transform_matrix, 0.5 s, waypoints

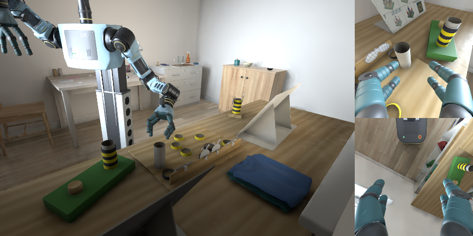R 474 29 426, 0 0 -100, 0 100 0, 112, tips 19 -66 131, 19 66 131, -19 66 131, -19 -66 131. L 311 531 110, 79 5 -61, 6 -100 0, 58, tips 19 37 131, 19 -37 131, -19 -37 131, -19 37 131. Base. Camera 959 823 478, -88 -28 -39, -32 95 3
right matrix: -1.000 0.000 -0.002 0.474 0.000 1.000 -0.001 0.029 0.002 -0.001 -1.000 0.426; gripper: 0.112; thumb: 0.019 -0.066 0.131; index: 0.019 0.066 0.131; middle: -0.019 0.066 0.131; ring: -0.019 -0.066 0.131
left matrix: 0.613 0.062 0.788 0.311 0.040 -0.998 0.048 0.531 0.789 0.003 -0.614 0.110; gripper: 0.058; thumb: 0.019 0.037 0.131; index: 0.019 -0.037 0.131; middle: -0.019 -0.037 0.131; ring: -0.019 0.037 0.131
base: 0.000 0.000 0.000

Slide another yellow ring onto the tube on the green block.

right matrix: -1.000 0.000 -0.001 0.474 0.000 1.000 -0.001 0.029 0.001 -0.001 -1.000 0.426
left matrix: 0.604 0.196 0.772 0.229 0.122 -0.981 0.154 0.585 0.788 0.001 -0.616 0.063; gripper: 0.059; index: 0.019 -0.038 0.131; middle: -0.019 -0.038 0.131; ring: -0.019 0.038 0.131
